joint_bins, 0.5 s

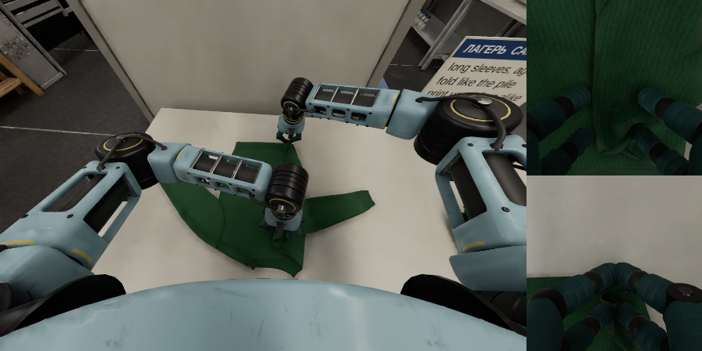R joints 91 23 -103 80 -106 69 -23, 599 -93 54, 34 -3 -94, -8 -100 0, 0, tips 19 -3 131, 19 6 132, -19 8 132, -19 -8 132. L joints 73 10 -92 118 -108 91 2, 268 -52 37, 0 -4 -100, -27 -96 4, 34, tips 18 25 131, 19 -25 131, -19 -25 131, -19 25 131. Torso joints 641. Base. Head 0 57. Camera 124 -1 527, 54 0 -84, 0 -100 0

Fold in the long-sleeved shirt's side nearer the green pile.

128 128 128 128 128 128 128 0 128 128 128 128 128 128 128 128 128 128 128 128 125 128 123 125 123 124 126 80 128 128 128 128 128 128 128 128 128 128 128 128 128 128 128 128 128 128
